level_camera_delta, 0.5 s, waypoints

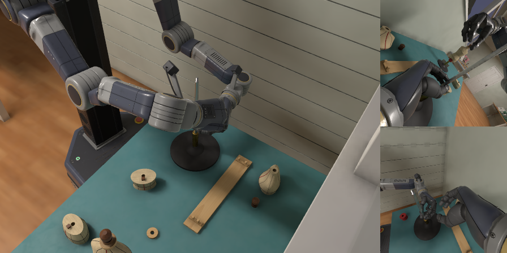R 42 719 646, -12 85 52, 97 0 23, 22, tips 15 28 124, 24 65 126, 6 66 125, -10 40 66, -21 39 59. L 25 851 727, -93 3 -37, -37 -2 93, 3, tips 15 -36 124, 24 -53 125, 6 -54 125, -10 -43 56, -22 -41 51. Base. Camera 989, 1 77 64, 100 -1 0

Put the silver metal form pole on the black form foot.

R483497575508498502484t501508498i499496499m500496499r500500499l500500499 L500499500500500500497t504483494i498509496m500507496r500500500l500500500 B500500500
